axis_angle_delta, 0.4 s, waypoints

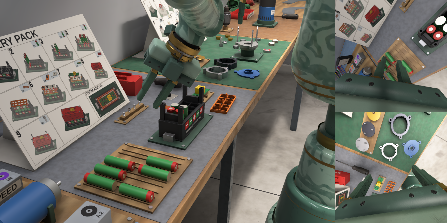R 465 -241 204, 0 0 -100, -71 -71 0, 110. L 360 344 149, 46 23 -86, -68 -53 -51, 29. Base. Camera -82 947 467, 50 -76 -42, -84 -55 0

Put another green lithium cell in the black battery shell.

right position: 0.1 0.0 0.1; rotation: -0.10 0.13 0.99 0.3
left position: 0.6 6.4 -3.0; rotation: -0.63 -0.37 0.68 39.2
base: 0.0 0.0 0.0
